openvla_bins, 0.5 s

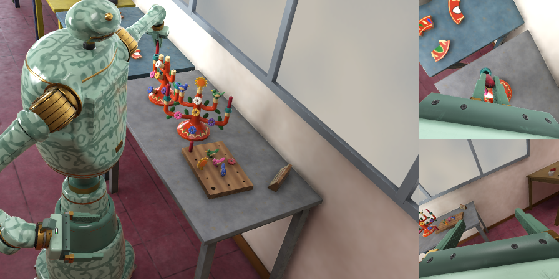R -302 261 1188, 90 11 42, 23 71 -67, 110. L -270 -501 2329, -7 55 83, 96 26 -9, 16. Base. Camera 2112, 15 -78 -61

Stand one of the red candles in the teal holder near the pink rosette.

128 128 128 128 128 128 255 123 136 140 128 128 128 28 128 128 128
